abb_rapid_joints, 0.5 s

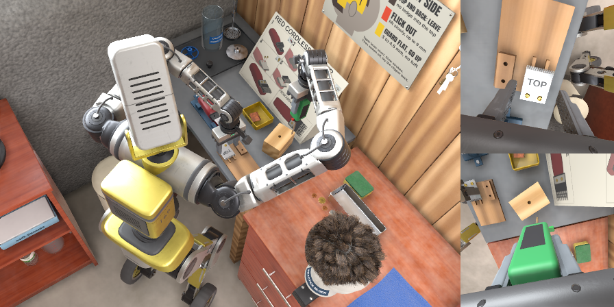R joints 132 39 -121 85 -58 92 -27, 473 -233 280, -1 0 -100, 90 -43 0, 42. L joints 100 4 -108 102 96 -71 -21, 338 -50 59, 0 0 -100, -90 44 0, 59. Torso joints 362. Base. Camera -422 -445 1383, 47 24 -85, 52 -85 5
T_ROB_R: MoveAbsJ [132.2,38.9,-120.9,85.4,-58.3,91.6,-26.7], vmax, fine, tool0;
T_ROB_R: g_MoveTo 41.9;
T_ROB_L: MoveAbsJ [99.8,3.9,-108.3,102.2,96.3,-70.7,-20.5], vmax, fine, tool0;
T_ROB_L: g_MoveTo 58.9;
Set_torso [362.3];
Set_base [0.0,0.0,0.0];

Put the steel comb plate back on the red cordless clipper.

T_ROB_R: MoveAbsJ [132.3,38.9,-120.9,85.3,-58.3,91.7,-26.7], vmax, fine, tool0;
T_ROB_R: g_MoveTo 31.9;
T_ROB_L: MoveAbsJ [97.2,3.2,-110.3,101.3,93.6,-68.9,-20.0], vmax, fine, tool0;
